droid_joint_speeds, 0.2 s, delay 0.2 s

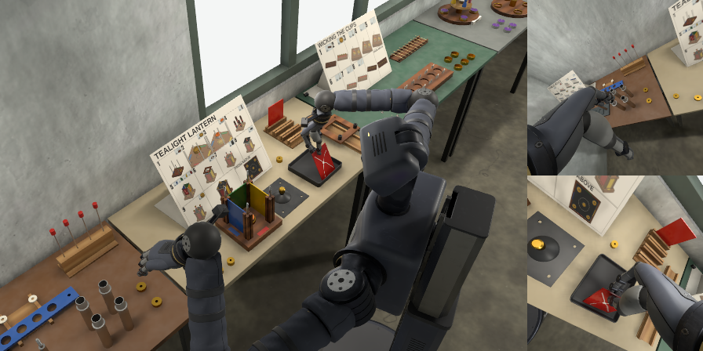R joints 95 90 -99 111 81 -78 39, 396 -451 98, -43 10 -90, 86 -25 -44, 0, tips 15 39 123, 24 50 125, 8 52 125, -10 43 56, -22 42 51. L joints 67 64 -18 119 76 -113 38, 443 343 347, 0 0 -100, -100 0 0, 96, tips 15 12 123, 21 -106 124, 4 -106 125, -13 -107 122, -28 -104 102. Torso joints 606. Base. Camera -26 826 1287, 32 -64 -70, -90 -45 0

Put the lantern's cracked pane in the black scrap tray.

[-0.07, -0.09, -0.04, -0.13, -0.02, 0.11, -0.02, 0.97, 0.000, -0.011, -0.005, 0.000, 0.020, 0.002, 0.000, 0.022, 0.002, 0.000, 0.000, 0.000, 0.000, 0.000, 0.000, 0.00, 0.00, 0.00, 0.00, 0.00, 0.00, 0.00, 0.00, 0.000, 0.000, 0.000, 0.000, 0.000, 0.000, 0.000, 0.000, 0.000, 0.000, 0.000, 0.000, 0.000, 0.000, 0.000, 0.000, 0.000, 0.000, 0.00]
